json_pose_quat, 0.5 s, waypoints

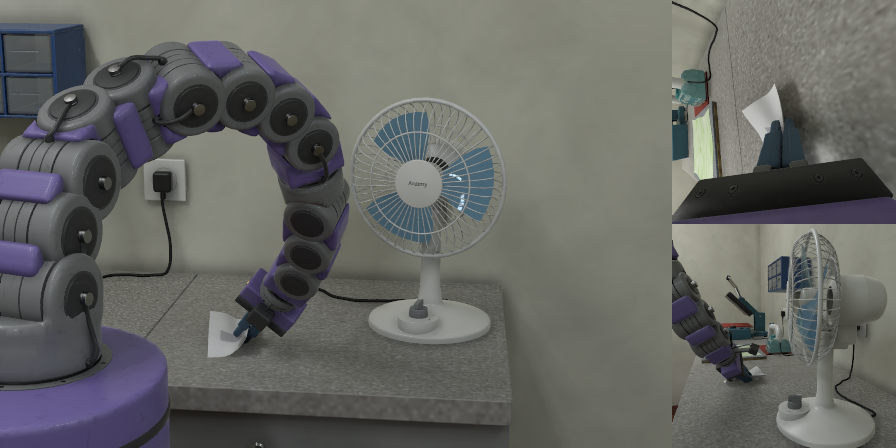R 604 41 22, 32 66 -68, 24 -75 -61, 6. Base. Camera -923 -821 638, 88 40 -24, 42 -91 0
{"arm": {"position": [0.604, 0.041, 0.022], "rotation": [0.348, -0.916, -0.056, -0.194], "gripper": 0.006}, "base": [0.000, 0.000, 0.000]}

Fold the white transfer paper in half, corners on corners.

{"arm": {"position": [0.611, 0.023, 0.038], "rotation": [0.326, -0.922, -0.063, -0.199], "gripper": 0.042}}
